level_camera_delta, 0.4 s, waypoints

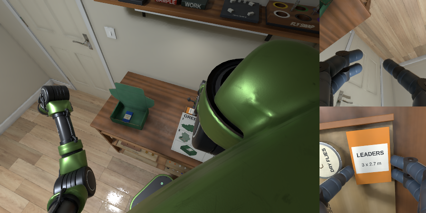R 267 946 557, -7 100 2, 37 0 93, 53, tips 0 -36 145, 12 33 147, -12 34 147. L -506 642 380, -18 92 36, -89 0 -46, 30, tips 0 24 145, 12 -23 146, -12 -23 146. Base. Head -41 57. Camera 1772, 0 84 54, 100 0 0

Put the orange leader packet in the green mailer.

R500501499500500500482t500517496i500487497m500485497 L500500501500500500501t500501500i500500500m500500500 B500500500
